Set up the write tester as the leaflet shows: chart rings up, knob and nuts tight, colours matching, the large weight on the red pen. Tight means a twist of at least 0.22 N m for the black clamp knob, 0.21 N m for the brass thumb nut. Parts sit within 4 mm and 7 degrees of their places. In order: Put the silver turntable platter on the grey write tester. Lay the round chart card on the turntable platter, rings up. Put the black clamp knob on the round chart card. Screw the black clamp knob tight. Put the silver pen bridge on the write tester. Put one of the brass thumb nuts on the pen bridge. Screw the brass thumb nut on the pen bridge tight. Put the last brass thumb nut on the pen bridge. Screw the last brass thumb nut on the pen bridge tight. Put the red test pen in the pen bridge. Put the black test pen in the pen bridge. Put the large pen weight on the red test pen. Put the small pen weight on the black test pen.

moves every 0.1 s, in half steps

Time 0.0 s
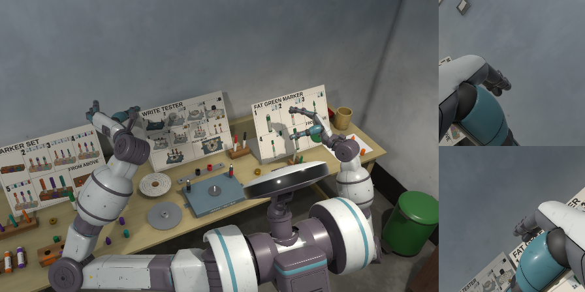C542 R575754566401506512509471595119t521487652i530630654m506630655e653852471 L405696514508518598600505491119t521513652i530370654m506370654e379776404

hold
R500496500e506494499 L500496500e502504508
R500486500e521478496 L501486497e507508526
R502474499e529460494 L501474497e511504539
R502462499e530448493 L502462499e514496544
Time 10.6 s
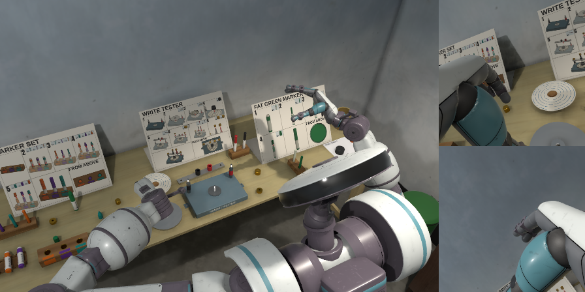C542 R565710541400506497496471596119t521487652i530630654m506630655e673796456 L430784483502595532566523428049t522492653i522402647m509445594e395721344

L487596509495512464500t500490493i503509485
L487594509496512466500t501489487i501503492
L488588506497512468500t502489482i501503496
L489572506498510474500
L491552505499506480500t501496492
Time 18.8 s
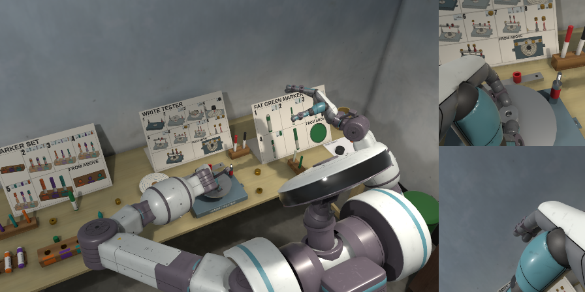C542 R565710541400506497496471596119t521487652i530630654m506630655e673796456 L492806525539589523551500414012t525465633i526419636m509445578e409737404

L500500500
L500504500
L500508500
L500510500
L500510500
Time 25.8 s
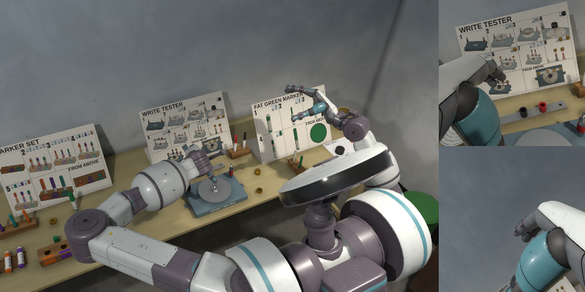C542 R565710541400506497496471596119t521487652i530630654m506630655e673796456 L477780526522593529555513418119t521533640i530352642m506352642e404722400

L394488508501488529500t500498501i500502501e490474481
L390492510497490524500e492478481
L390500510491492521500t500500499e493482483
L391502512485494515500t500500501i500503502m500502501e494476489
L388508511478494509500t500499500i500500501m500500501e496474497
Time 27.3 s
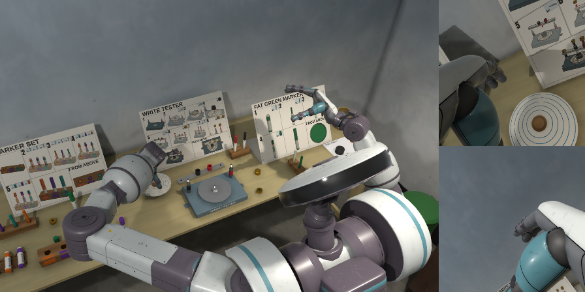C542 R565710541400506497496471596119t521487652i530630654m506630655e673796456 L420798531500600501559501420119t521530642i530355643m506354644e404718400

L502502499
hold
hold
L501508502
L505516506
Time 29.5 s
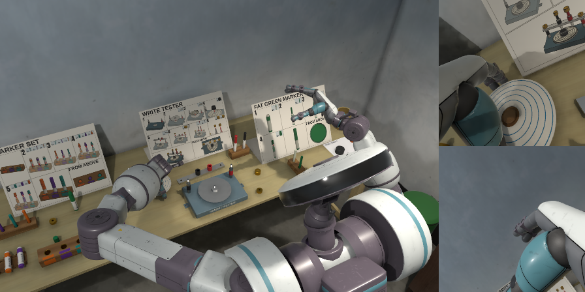C542 R565710541400506497496471596119t521487652i530630654m506630655e673796456 L424820535500600500559500420119t521523647i530361648m506360649e409730407

Lt501500500i500505503m500505503
Lt500503497i500502500m500501500
Lt500500498i500504501m500501499
Lt500498499i500502500
Lt500496501i500503501m500503501
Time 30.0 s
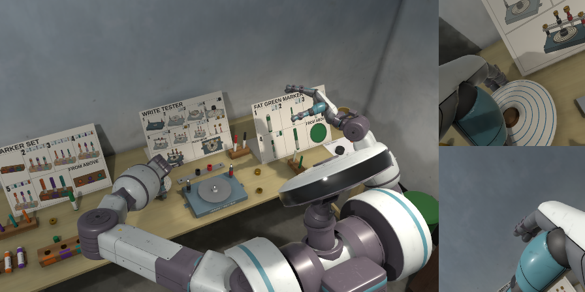C542 R565710541400506497496471596119t521487652i530630654m506630655e673796456 L424820535500600500559500420119t521523646i530364649m506363650e409730407

Lt500494502i500503502
L500490500
L500478500i500505502
L500456500i500507503m500502501e495472498
L502434499t500498501
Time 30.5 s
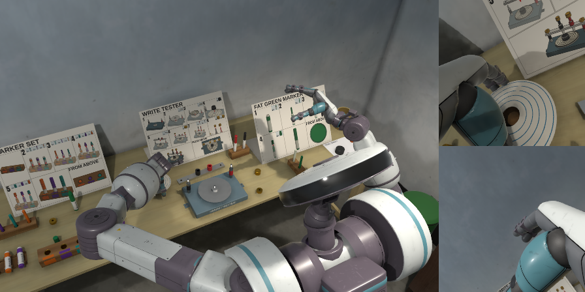C542 R565710541400506497496471596119t521487652i530630654m506630655e673796456 L424816535500600500559500420119t521520647i530363650m506365651e408727407

L501408502i500506502
L502394499e490452489
L512390496e491446491
L525394491e493448490
L545418483e495462496
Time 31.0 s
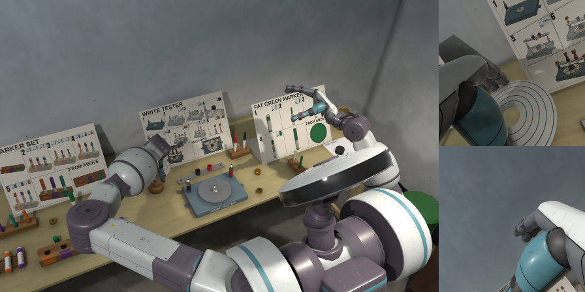C542 R565710541400506497496471596119t521487652i530630654m506630655e673796456 L426790534500600501559500420119t521520647i530363650m506366652e406715404

L559440478e498472496
L554470478
L537482485
L526498489
L525498491
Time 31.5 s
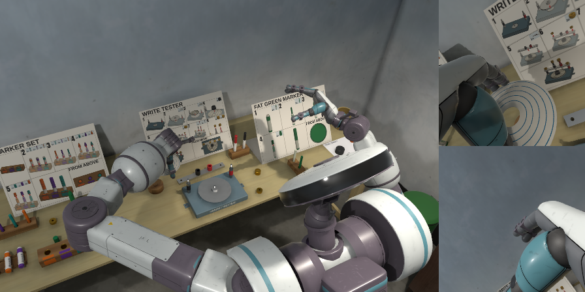C542 R565710541400506497496471596119t521487652i530630654m506630655e673796455 L437782530500600500559500420119t521520647i530363650m506366652e405711403

L542496485
L564496476e503494505
L586498466t500496501i499505502e506494512
L598498462e506496515
L605508459e509502522
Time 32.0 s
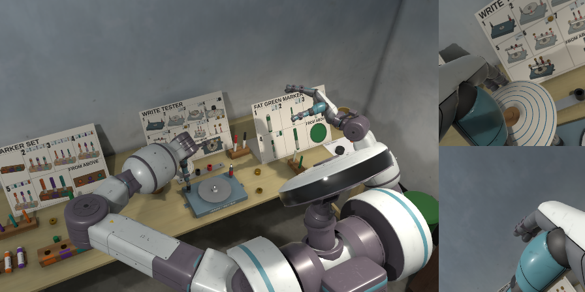C542 R565710541400506497496471596119t521487652i530630654m506630655e673796456 L454781523500600501559501420119t521520648i530363650m506366652e406711405

L605514459e511506526
L594516464499502498500e515506528
L579524470e514512527
L551526480
L524526490
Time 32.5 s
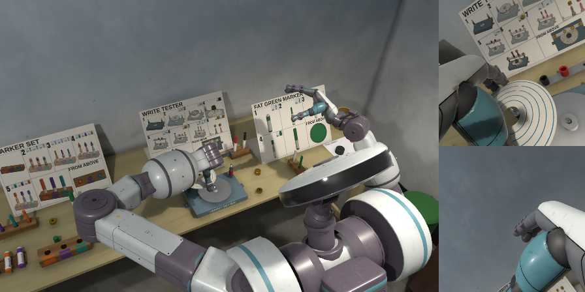C542 R565710541400506497496471596119t521487652i530630654m506630655e673796456 L475786515500600501559500419119t522519648i529363650m506366652e409713411

L505520497
hold
hold
hold
L510500506
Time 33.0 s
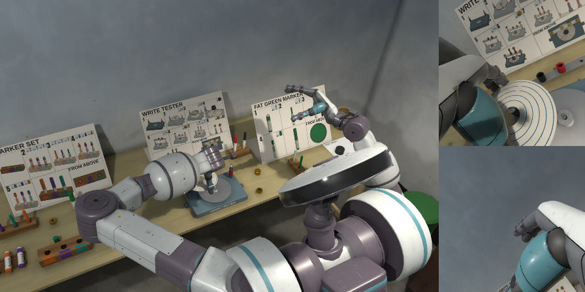C542 R565710541400506497496471596119t521487652i530630654m506630655e673796456 L476788514501600500559500419119t522519648i529363650m506366652e410715412

L521502514503500501500
L541506526504500500500e521506536
L555512537506500499500e530510548
L563526542508500498500e537522553
L555544537508500498500e532532544
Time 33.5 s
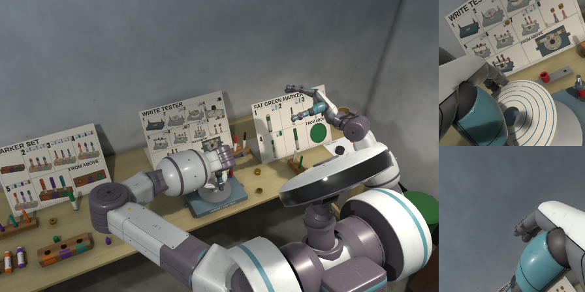C542 R565710541400506497496471596119t521487652i530630654m506630655e673796456 L488792522502600505559503419119t522519648i529363650m506366652e416717421

L534562523e525538530
L514572509t498497501i500505502e515542515
L501574502e509544504
L500572500e504540498
L500556500e504530500
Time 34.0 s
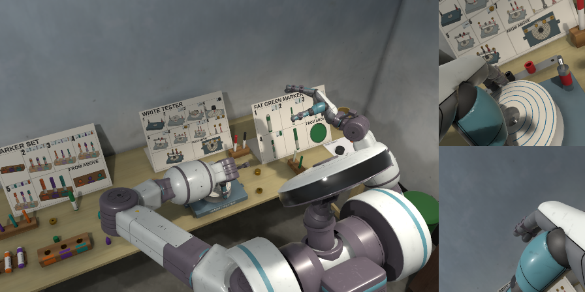C542 R565710541400507497496471596119t521487652i530630654m506630655e673796456 L491809525502600506559504419119t520519648i530362650m506365652e420727426

L502538499e502518499
L502518499
Lt501497501
hold
hold
hold
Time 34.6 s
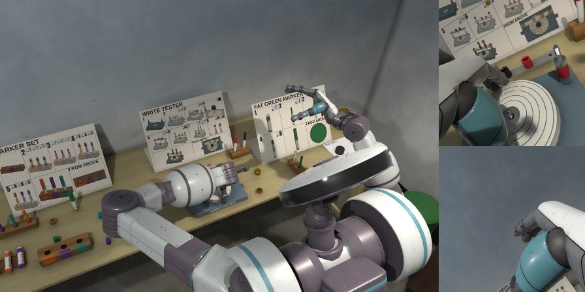C542 R565710541400506497496471596119t521487652i530630654m506630655e673796456 L491813524502600506559504419119t521519648i530362649m506365652e421730426

R496500502
R490500503503500496500
R481500503503498494500
R475502504504498491500e508478520
R470504507506498490500e511472526
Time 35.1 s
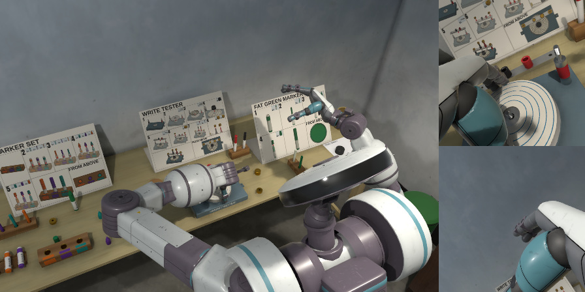C542 R561710542401511497493469595119t521487652i530630654m506630655e674794459 L491813524502600506559504419119t521519648i530362649m506365652e421730426

R463504508507498487500e511466530
R460506510508498485500e511462535
R459508512510498481500e513456538
R458516515511498478500e516450539
R456516516513500477500e517444541
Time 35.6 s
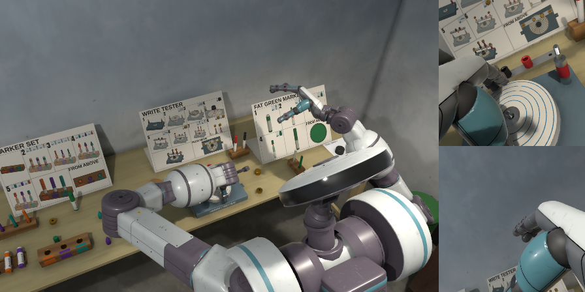C542 R550713545404527496486463592119t521487652i530630654m506630655e677784467 L491813524502600506559504419119t521519648i530362649m506365652e421730426

R460520519514500475500e520438542
R465526523515502472500e523432540
R472530528516502469500e526426536
R481534533517504468500e528422533
R493540538517506468500e530418527
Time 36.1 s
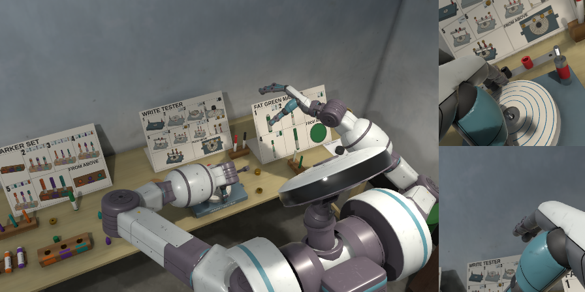C542 R543722552413550503477455586119t521487652i530630654m506630655e682766477 L491813524502600506559504419119t521519648i530362649m506365652e421730426

R506544542518506466500e533416521
R521544548517508464500e535412515
R535548554517510464500e536414508
R551548559517512464500e538414500
R568548561517514464500e541416492
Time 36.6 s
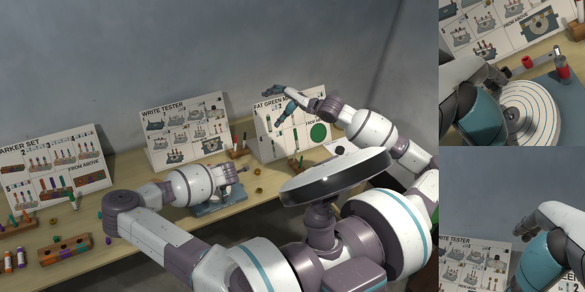C542 R551735566433572518469451581119t521487652i530630654m506630655e691745481 L491813524502600506559504419119t521519648i530362649m506365652e421730426

R584546562517514464500e542420485
R600544561517514464500e543424478
R613540560515516465500e543428471
R625540558512518467500e540432468 Lt499497500m501502500
R632536553510518468500e538440464
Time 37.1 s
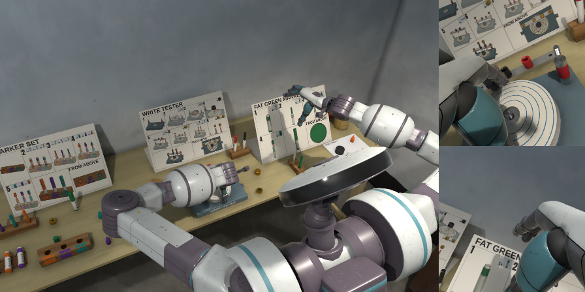C542 R580747582461585536465450579119t521487652i530630654m506630655e702726475 L491813524502600506559504419119t521519648i530362649m506365651e421730426

R640534547511518469500e539448457
R643532540509518470500e536456456
R646530532508518473500e536460452
R642528525505518475500
R638526518504516478500
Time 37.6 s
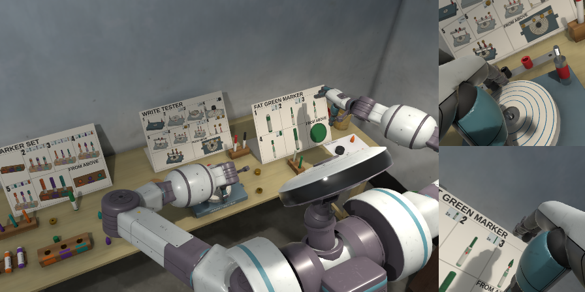C542 R617755592488588546465453581119t521487652i530630654m506630655e711715463 L491812524502600506559504419119t521519647i530362650m507365651e421730426

R630526511502516478500
R620524505501514481500e524482456 Le500502500
R609522502501512484500e523488461
R604520500502512486500e521492462
R595520496501512488500e518492466
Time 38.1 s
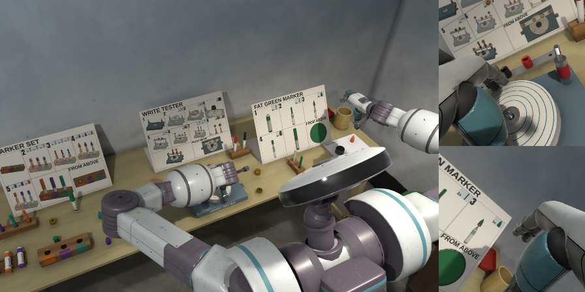C542 R646761593505588548468456584119t521486652i530630654m506630655e717710452 L491813524502600506559504419119t521519647i530362650m507365651e420730426

R567516494500508491500e514498475
R552512495501506493500
R534510496500504496500
R521506496500502496500
hold
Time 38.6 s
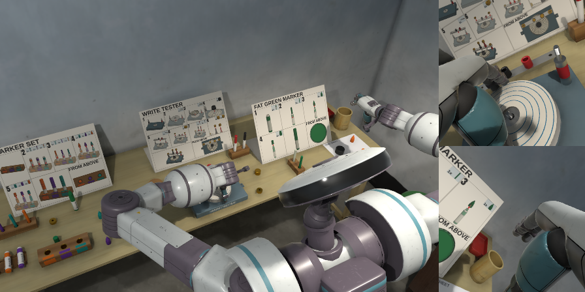C542 R657763592511587548469457585119t521486652i530630654m506630655e719709447 L491813524502600506559504419119t521519647i530362650m507365651e420730426

hold
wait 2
Lt500497501m499502501
Ri502500500m501500500
Ri503500500m502500500
Ri503500500m503500500
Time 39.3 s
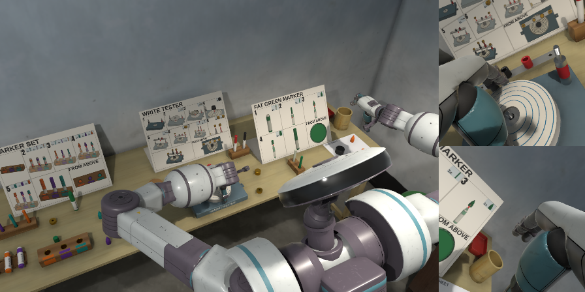C542 R657763592512587548469457585119t521486652i532629654m507630655e719709447 L491813524502600506559504419119t521519648i530362649m506365652e420730426

hold
hold
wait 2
R499508503496500502500t500501500i500496501m500498500 L500502500t500498501i500504502m500501500
R500520504492500502500t500505501i500492501m500495500 L500504500t500499500i500501500
R497538508484500504500t500508501i501489501m500492500 L500506500t500500499i500500499m500499500
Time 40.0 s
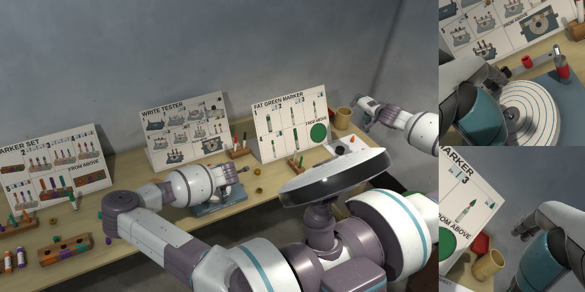C542 R656765592511588546469459586118t522488652i533625655m509628654e719710448 L491813524502600506559504419119t521519648i530362649m506365652e421731426

R497552511478502505500t500510501i501489500m500490500 L500506500t500501499i500499499
R497570515471502509500t500510501i500490500m500489500 Lm500499499
R496582518466500509500t500511500i500490500m500489500 Lt499501500i500499500m500499499
R495588521464500510500t500511500i500490500m500489500 L498492501t505504498i500497498m500497497
R494588519464500510500t500511500i500489500m500489500 L498476501t505509495i500493495m500492494
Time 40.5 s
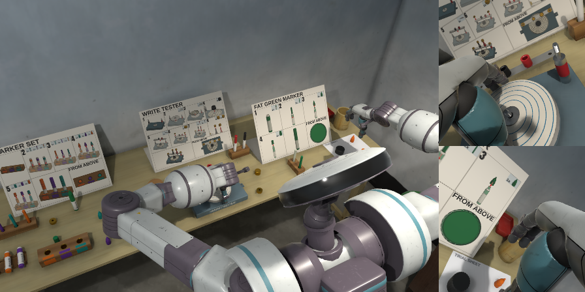C542 R655783595505598521472481594085t522504653i534608655m509612654e713714459 L491813524502600506559504419119t522522647i530360648m506363650e421731426

R497578515468500508500t500510500i500489500m500489500e465518554 L501448502t501510495i500493494m500489492e494468497
R498564513474500507500t500511500i500490500m500489500 L502424499t497506497m500492495e492454497
R498540510482502505500t500510500i500496500m500494500 L497400499t496503498e488442495
R501532502488502502500t500503500i500497500m500495500 L493394495500500500500e485444488
R499510503t500502500m500496500 L482386491504502503500e479440477
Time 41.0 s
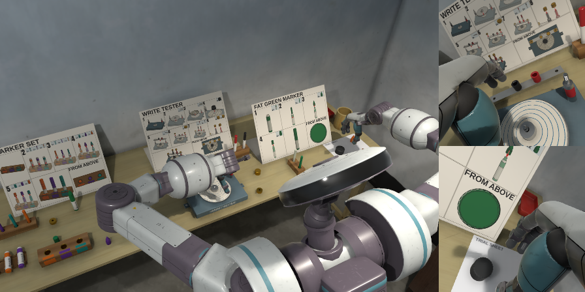C542 R654798597500600500473500596059t522518653i534596655m509599655e707718469 L490794524502600507559505419119t522531642i530353642m506353643e418720424

Rt500498500m501500500 L466392482507502505500e472440463
Rt500504499i500497499m500498499 L448408471511502508500e462452445
R499498498500500500500t500501500i500500499m500499500 L434418465515504510500e456460428
Ri500499500m500499500 L430442462515504510500e454476420
Rt500505500i500499500m500497500 L437464465514504509500e461488426
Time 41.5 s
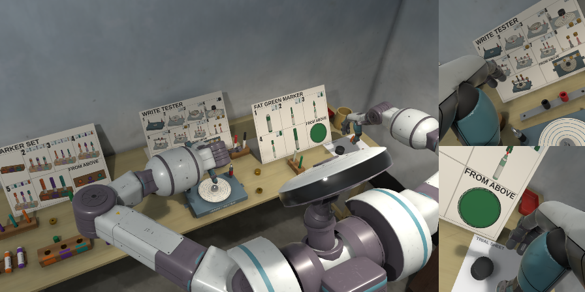C542 R654799597500600500473500596055t522519653i534594654m509596654e706718470 L477771517495598518556517419119t521531641i530353642m506353643e408709409

Rt500501500i500501500m500499500 L454482477510502506500e474496446
R499500503i500501500 L470490486507500505500e485498467
Rm500501500 L477496490505500504500e490500476
R501502502 L473496487505502504500e485500467
L457490478508502507500e476500445
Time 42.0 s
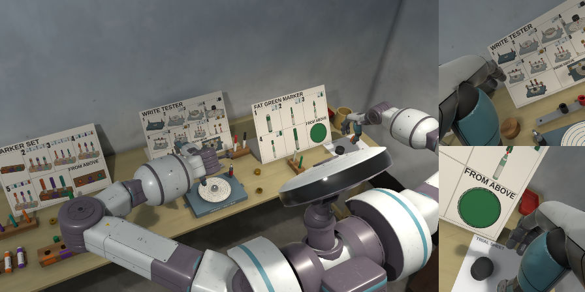C542 R654799597500600500473500596054t522521653i534595654m509595654e706718470 L468768513491597524553525419119t521531641i530353642m506353643e403708399

L436488464512504510500e474504424
L415488454513504511500e466504396
L403490449514504513500e468506383
L396494448511504512500e475508380
L396496448508504511500e482510379
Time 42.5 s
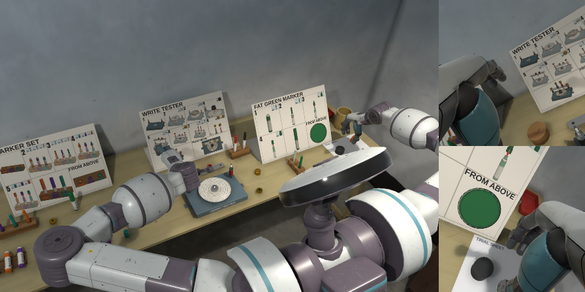C542 R654798597500600500473500596054t522521653i534595654m509595654e706718470 L447765503482592535547539421119t521531641i530353642m506353643e396709374

L397500450504504512500e486506383
L396504448501502511500e493504391
L397502450498502510500e498504397
L398504452498502510500e503502406
L407506456497502508500
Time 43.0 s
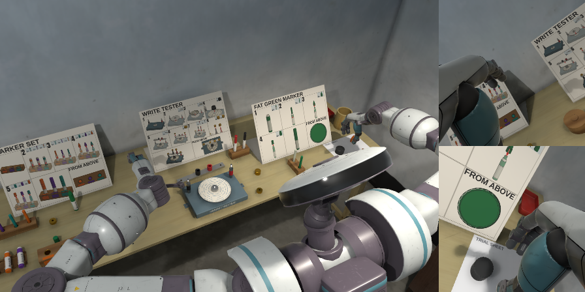C542 R654798597500600500473500596054t522521653i534595654m509595654e706718470 L420765490475590536541544420119t521531641i530353642m506353643e394710346

L421508460497500506500
L445502472498500505500
L465504485
L483502493
L495502498498500501500
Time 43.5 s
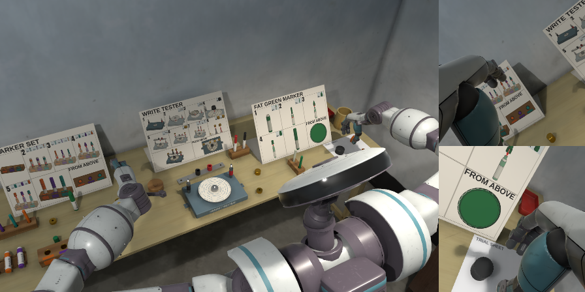C542 R654798597500600500473500596054t522521653i534595654m509595654e706719470 L407766484471589535539545420119t521531641i530353642m506353643e396711335

hold
hold
R496508500
R489520501
R481538503500498500500
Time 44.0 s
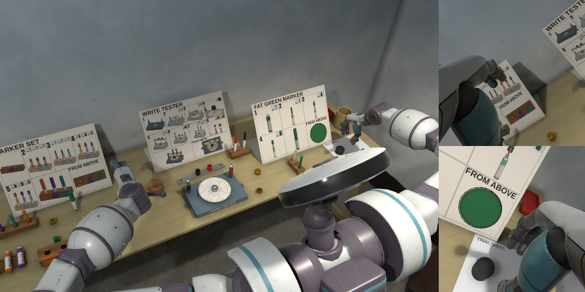C542 R653800597500600500473500596054t522521653i534595654m509595654e706719470 L407766484471589535539544419119t521531641i530353642m506353643e396711335

R475552504
R472562503
R479562502
R488556502e484510517
R494548501
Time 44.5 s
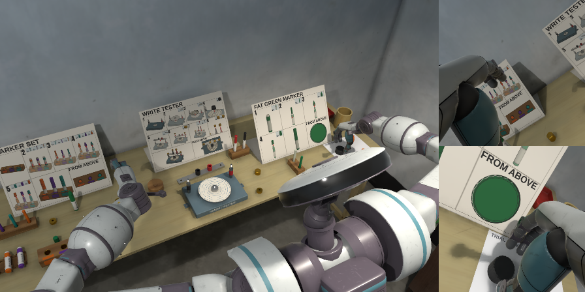C542 R648815598500600499472501596054t522521653i534595654m509595654e702723475 L407767484471589535539544419119t521531641i530353642m506353643e396711335

R498538501
R499532498
R500516500
R500504500
hold
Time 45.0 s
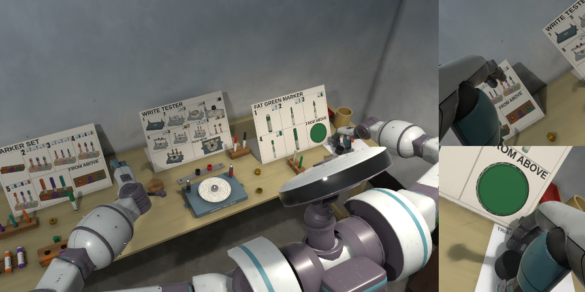C542 R648821598500600500472500596054t522521653i534595654m509595654e700725476 L407767484471589535539544419119t521531641i530353642m506353643e396711335

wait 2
Rt500502500i500499500m500499500
Rt500506500i500495500m500495500
Rt500509500i500492500m500492500
Rt500511500i500490500m500490500
Rt500511500i500489500m500489500
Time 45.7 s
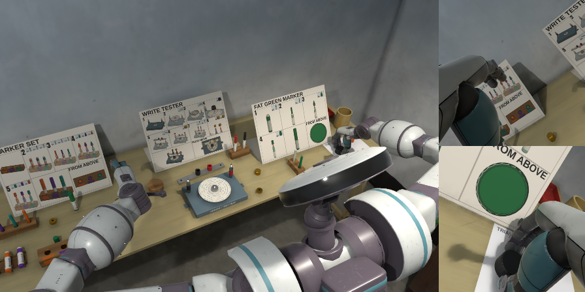C542 R648821598500600500472500596037t522529654i534587655m509587654e701725476 L407767484471589535539544419119t521531641i530353642m506353643e396711335

Rt500499500i499500500m500501500
Rt500502498i499500499m500501499
Rt501508498i499499499m500500499
Rt501510498i500496499m500497499
Rt501508499
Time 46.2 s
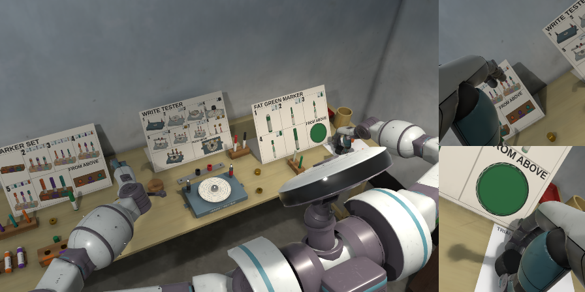C542 R648821598500600500472500596036t522531653i534587654m509587654e701725476 L407767484471589535539544419119t521531641i530353642m506353643e396711335

R500498500t500508499i500493499m500494499
R500488500
R500474500t500509499
R500450500t501509498i499496499m500496499
R499428498t501507498i499497499m500498499
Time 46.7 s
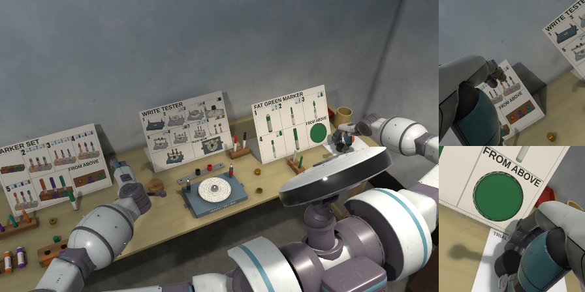C542 R648814598500600500472500596036t521530653i534586654m509586654e702723475 L407767484471589535539544419119t521531641i530353642m506353643e396711335

R495404498500498500500t501508498m500497499
R488392495502496499500t501507499
R476390488504496498500
R458398479506494499500t501508499i500495500
R438414472509490500500t501510498
